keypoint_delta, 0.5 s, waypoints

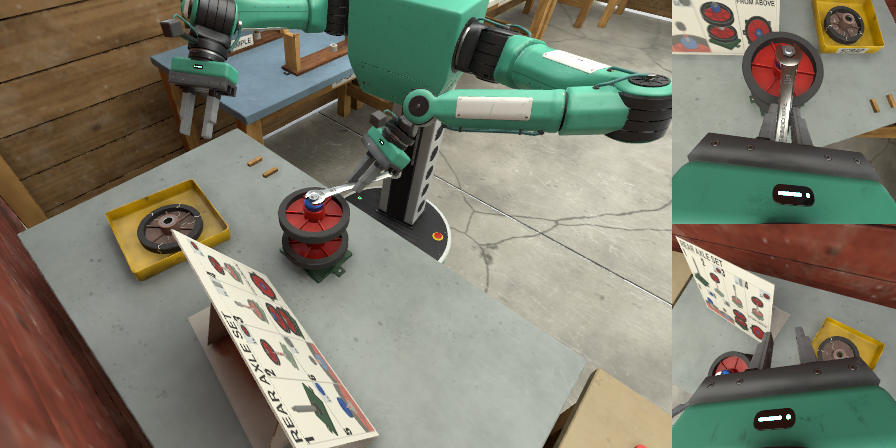R -251 408 614, -16 72 -68, -97 1 24, 33. L 54 567 655, -61 75 -25, -39 -1 92, 20. Base. Camera 764, 1 73 68, 100 -2 0

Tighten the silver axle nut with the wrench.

R500500499500501501500501501 L514501432502500538473500571 B500500500
